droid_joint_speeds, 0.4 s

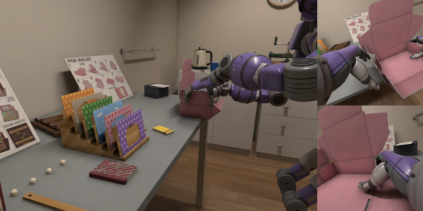R joints 43 18 -8 89 70 -37 -2, 606 -108 820, 28 77 -57, 93 -7 36, 69, tips 28 8 124, 20 94 125, 4 91 125, -13 87 122. L joints 89 60 -68 119 46 -51 66, 540 131 899, 10 -36 -93, -99 9 -14, 89, tips 15 5 124, 22 -99 125, 4 -99 125, -13 -99 122. Torso joints 380. Base. Camera 400 1109 1146, 31 -91 -27, -95 -32 0

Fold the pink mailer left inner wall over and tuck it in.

[0.00, 0.00, 0.00, 0.01, -0.01, 0.00, 0.01, 0.22, 0.000, 0.000, 0.000, 0.000, 0.000, 0.000, 0.000, 0.000, 0.000, 0.000, 0.000, 0.000, 0.15, 0.12, -0.06, -0.52, 1.39, 0.30, -1.07, 0.07, 0.000, 0.000, 0.000, 0.000, 0.000, 0.000, 0.000, 0.000, 0.000, 0.000, 0.000, 0.000, -0.002, 0.000, 0.000, 0.000]
